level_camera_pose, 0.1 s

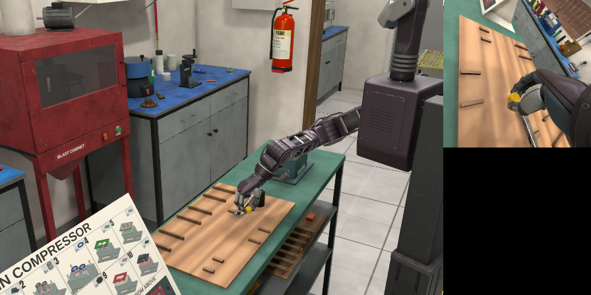R 85 713 1183, 1 100 0, -97 1 -26, 14, tips 13 26 104, 20 53 105, 5 54 105, -8 34 48, -18 34 44. Base. Camera 775, 0 39 92, 100 0 0
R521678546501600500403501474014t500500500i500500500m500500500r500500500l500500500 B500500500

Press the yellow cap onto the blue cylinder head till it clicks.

R527675558501600500403501474000t503518494i498490497m499492497r500501499
